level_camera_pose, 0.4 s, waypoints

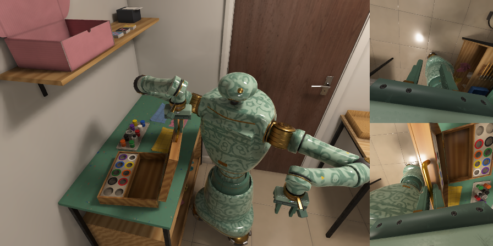R -40 595 746, -1 100 1, -100 -1 8, 10. L 376 803 468, 0 100 0, -96 0 28, 41. Base. Camera 1750, -1 60 80, 100 2 0
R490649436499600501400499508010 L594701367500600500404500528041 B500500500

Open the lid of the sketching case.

R492649436499600501400499508000
